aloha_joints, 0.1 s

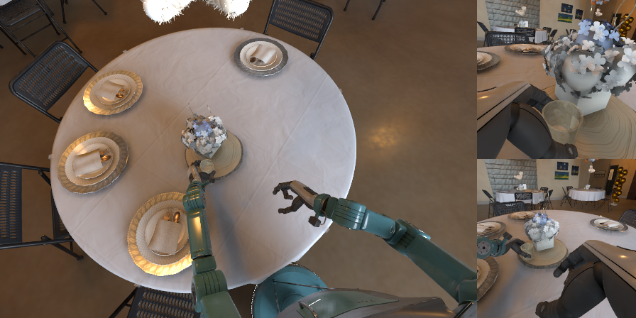R joints 40 13 -50 123 18 -81 79, 441 61 225, 0 63 -78, 100 0 0, 30, tips 15 16 125, 15 78 126, 6 43 74. L joints 39 18 -12 58 -148 31 -131, 691 286 58, 44 -57 -69, -79 -62 1, 51, tips 15 -14 124, 21 -80 125, 4 -80 125. Torso joints 306. Camera 278 218 951, 43 -8 -90, -22 -98 -2
[0.675, 0.322, -0.211, 1.006, -2.587, 0.548, -2.293, 0.53, 0.015, -0.014, 0.124, 0.021, -0.080, 0.125, 0.004, -0.080, 0.125, 0.703, 0.235, -0.873, 2.139, 0.320, -1.416, 1.370, 0.31, 0.015, 0.016, 0.125, 0.015, 0.078, 0.126, 0.006, 0.043, 0.074, 0.306]

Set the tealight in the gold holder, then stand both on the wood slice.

[0.674, 0.324, -0.210, 1.010, -2.587, 0.550, -2.292, 0.57, 0.015, -0.013, 0.124, 0.021, -0.082, 0.125, 0.004, -0.083, 0.125, 0.703, 0.234, -0.873, 2.139, 0.319, -1.416, 1.370, 0.31, 0.015, 0.015, 0.125, 0.015, 0.079, 0.126, 0.006, 0.043, 0.074, 0.306]
